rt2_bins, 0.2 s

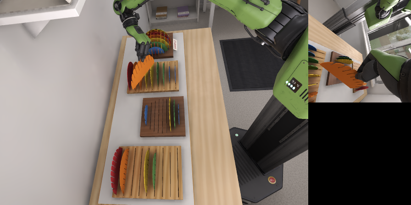R 429 -477 259, 40 33 -85, -48 87 11, 0, tips 15 39 125, 17 51 126, 7 44 66, -10 42 59. Base. Camera 548 129 843, -11 -53 -84, -90 41 -15

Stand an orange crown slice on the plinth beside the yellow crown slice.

0 133 166 132 129 126 155 255 128 128 128 128 128 128 128 128 128 128 128 128 128 128 128
